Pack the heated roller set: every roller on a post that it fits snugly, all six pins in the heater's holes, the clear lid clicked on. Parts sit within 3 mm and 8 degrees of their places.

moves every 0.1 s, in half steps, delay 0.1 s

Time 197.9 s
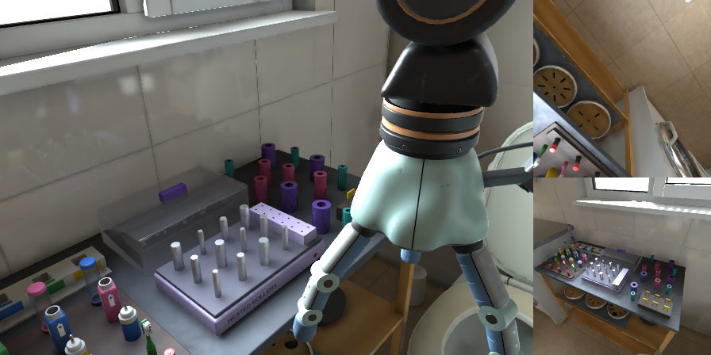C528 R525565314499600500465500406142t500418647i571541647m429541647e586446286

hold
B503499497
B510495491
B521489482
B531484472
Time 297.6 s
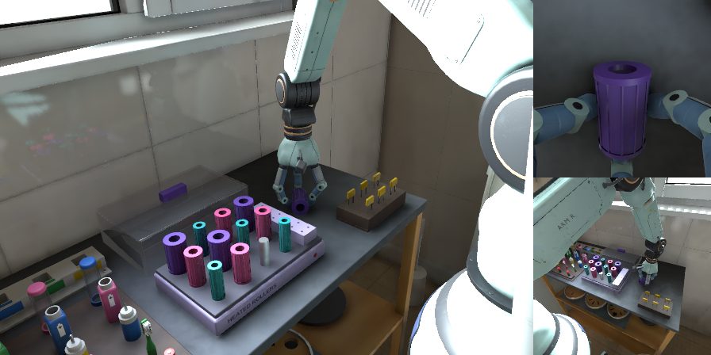C528 R513623460500600495413502549030t500474646i523513646m486508643e533491414

hold
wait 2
Rt501509497i491491496m499500501
Rt500501499i498498499m499500500
Rt500498500i502501500m498501500
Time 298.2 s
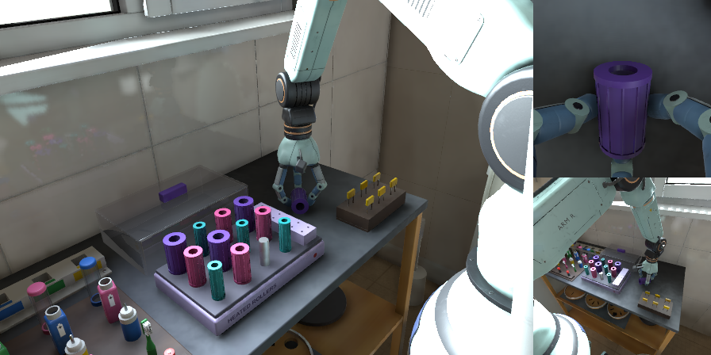C528 R513623460500600495413502549031t500473646i523515646m486508643e533491414

Rt500496500i504501500m497502500
Rt500492500i507503500m488507502
Rt500490500i509504500m482511503
Rt500493500i506503500m481511503
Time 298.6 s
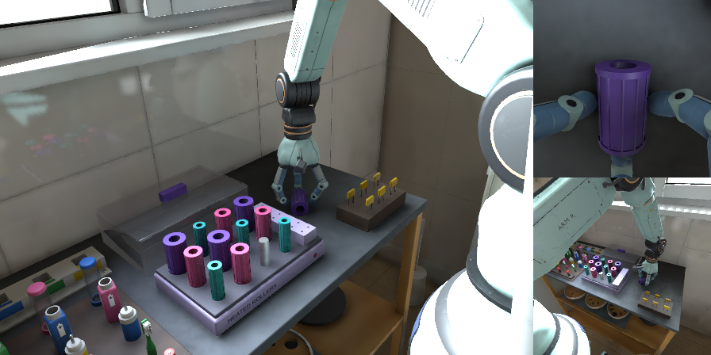C528 R513623460500600495413502549048t500465646i530517646m477513644e533491414

Rt500498500i503501500m490506502
Rm497502501
hold
hold
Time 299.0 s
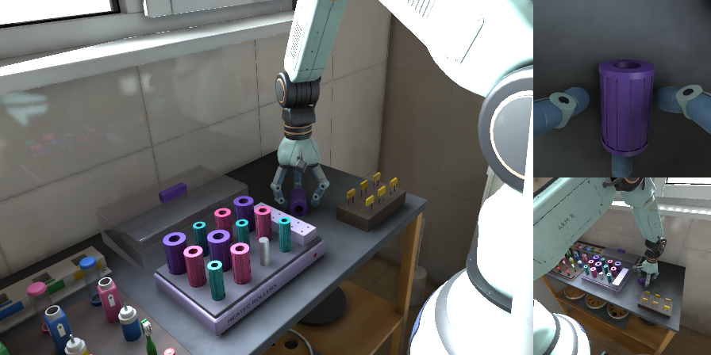C528 R513623460500600495413502549059t500463646i533518646m468519646e533491414

R500490500
R500478500
R502464499
R502456499
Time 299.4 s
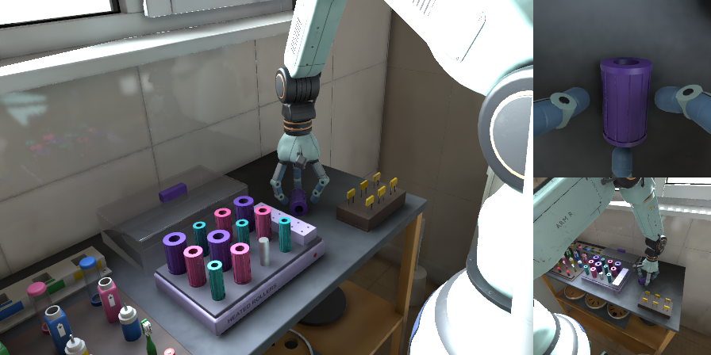C528 R513619460500600495413502549059t500463646i533518646m468518646e534488412

R500462500
R500474500
R500486500
hold
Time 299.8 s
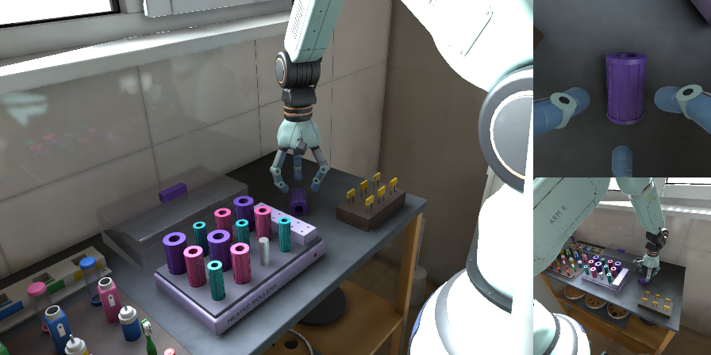C528 R513612460500600495413502549059t500463646i533518646m468518646e535484410

hold
hold
R498484501t500499500i500501500m499500500
R498470501497496500500
R500470500493488501500
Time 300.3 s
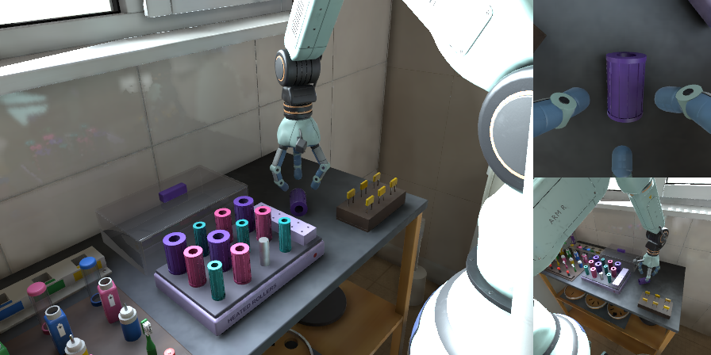C528 R513610460500600495413502549059t500463646i533519646m468518646e535482409

R501480502487478503500
R500490503483472504500
R498498501481470505500
R498502501481472505500
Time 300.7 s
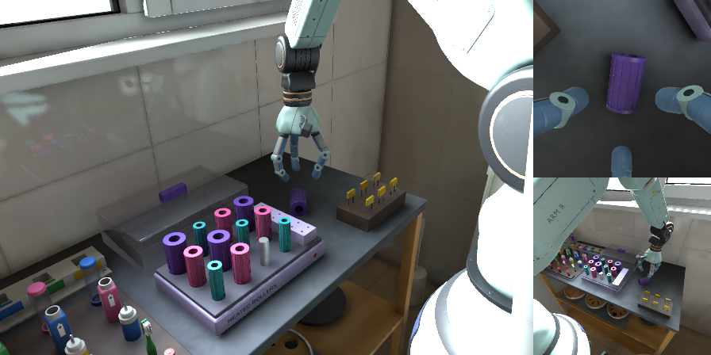C528 R513606460500599485406505533060t500462646i533519646m467518646e536485411

R500502503482472507500
R501502502482470507500
R500502500481470508500
R498502501482472510500
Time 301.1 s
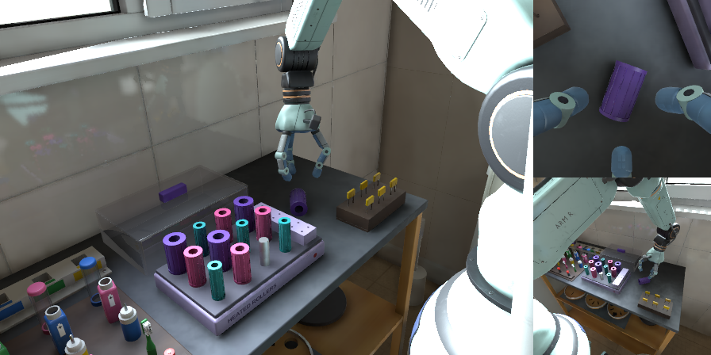C528 R513606460500596471401503510060t500462646i533519646m467518646e536491416

R500502503483474511500
R501502502482472513500
R501502502482472513500
R498502501482474513500
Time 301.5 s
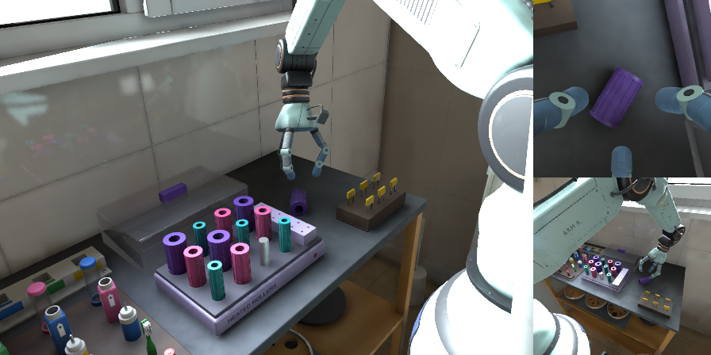C528 R513607460500591458401495489060t500462646i533519646m467518646e537499420

R498502501480474514500
R500504500482474515500
R500504500483476517500
R500504500483476517500
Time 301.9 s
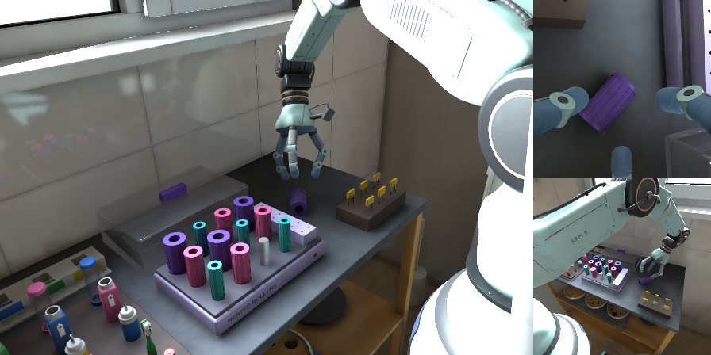C528 R513607459500584446406481471060t500462646i533519646m467518646e537509424

R500506500484478516500
R498514501488486510500
R500522500494494505500
R500518500
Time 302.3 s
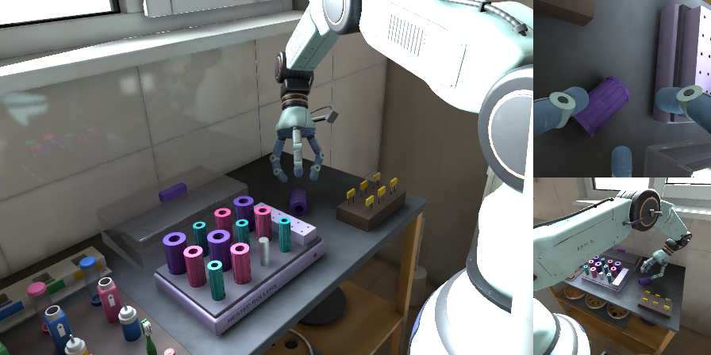C528 R513609459500578437413469462060t500462646i533519646m467518646e537518426

R500508500
R500502500500500500500
hold
hold
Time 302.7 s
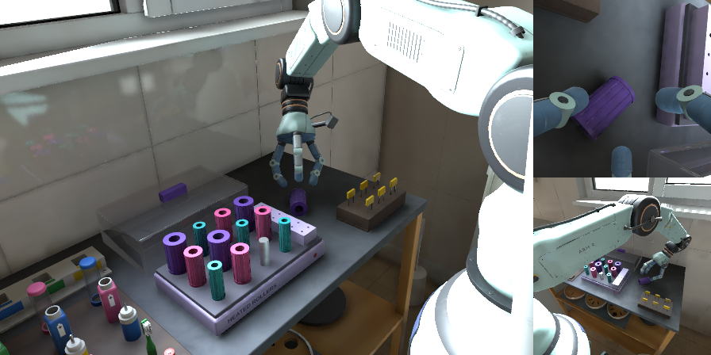C528 R513611459500578437413469461060t500462646i533519646m467518646e537519427

R501510502
R501522502498502501500
R500530500
R500534500
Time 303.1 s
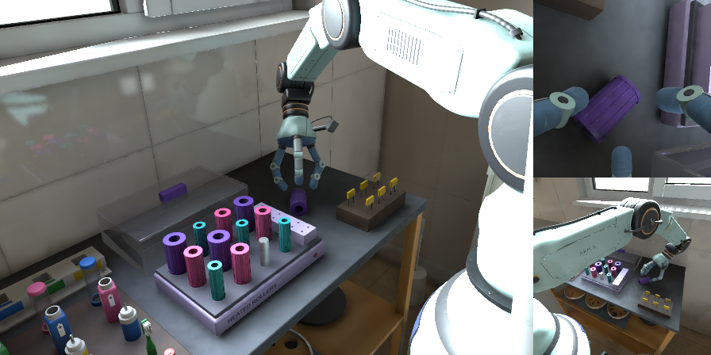C528 R513615459499577437413468462060t500462646i533519646m467518646e537523427

R500530500
R500524500
R500514500
R500506500
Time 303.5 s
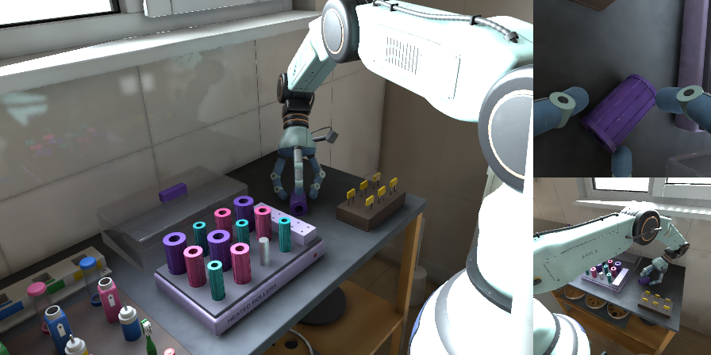C528 R513620459499577437413468462060t500462646i533519646m467518646e537527428

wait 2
R500500500
R500504500
R500506500
R500506500
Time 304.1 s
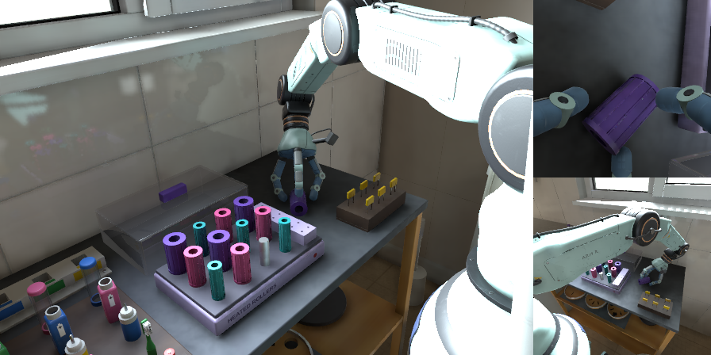C528 R513621459499577437413468462060t500462646i533519646m467518646e537528428

R500506500
R500506500
R500504500
hold
